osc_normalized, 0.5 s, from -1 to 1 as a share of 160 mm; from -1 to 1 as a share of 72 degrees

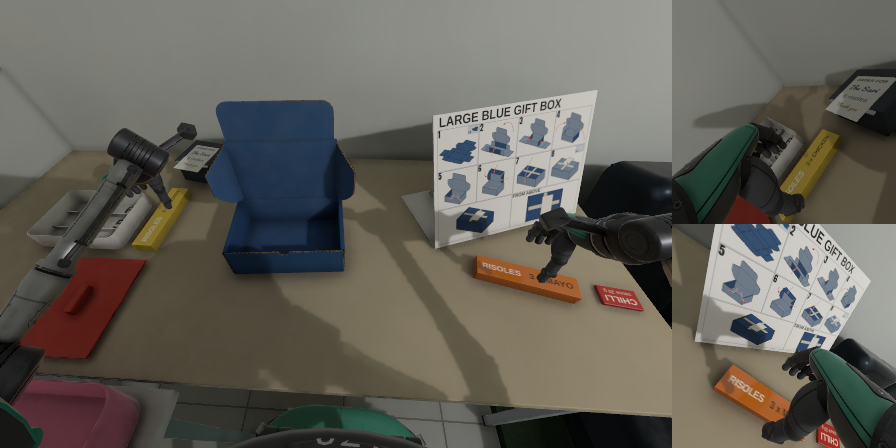R 429 -369 897, -1 1 -100, 97 -24 -1, 79, tips 15 0 124, 21 94 125, 4 94 126, -12 95 122, -28 95 107. L 537 452 914, 11 15 -98, -44 -88 -18, 69, tips 15 -5 125, 21 -88 125, 4 -89 125, -12 -89 122, -27 -90 108. Base. Head 3 45. Camera 118 5 1333, 65 4 -76, 6 -100 -1

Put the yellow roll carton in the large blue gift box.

[0.000, -0.003, 0.002, 0.000, 0.000, 0.000, -0.64, 0.000, 0.000, 0.000, 0.000, 0.000, 0.000, 0.000, 0.000, 0.000, 0.000, 0.000, 0.000, 0.000, 0.000, 0.000, 0.155, 0.180, -0.052, -0.007, 0.023, 0.318, -0.42, 0.000, 0.000, 0.000, 0.000, 0.000, 0.000, 0.000, 0.000, 0.000, 0.000, 0.000, 0.000, 0.000, 0.000, 0.000, 0.000, 0.000, 0.000, 0.000, 0.000]
